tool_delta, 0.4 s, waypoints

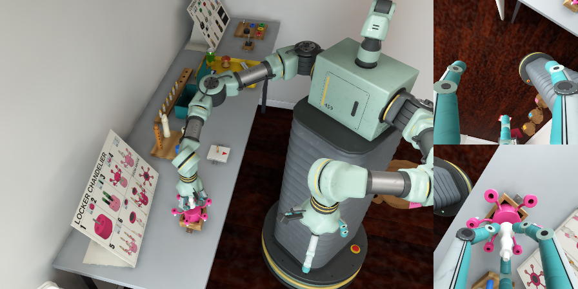R -120 1125 779, 0 100 0, -100 0 8, 24, tips 0 -20 146, 18 11 146, -17 10 147. L 219 835 466, 0 100 0, -64 0 77, 142, tips 0 82 147, 71 -41 147, -71 -41 147. Base. Camera 1236, -2 72 69, 100 2 0

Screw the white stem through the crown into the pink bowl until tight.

R499500507500500500486t500507497i492495496m509494496 L500500500500500500500 B500501500
